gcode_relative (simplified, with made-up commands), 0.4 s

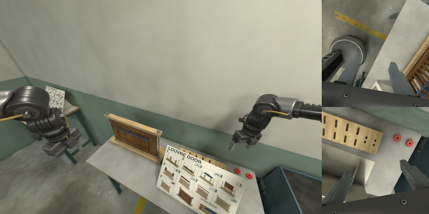R 461 -489 307, -1 0 -100, 1 -100 0, 93. L 459 351 384, 0 0 -100, 94 -33 0, 54. Base. Camera 138 -9 837, 82 -9 -56, -11 -99 0

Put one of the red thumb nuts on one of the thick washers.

T1 G91 G1 X-17.9 Y-46.8 Z-96.3 A0.0 B-0.3 C17.3 S92.5
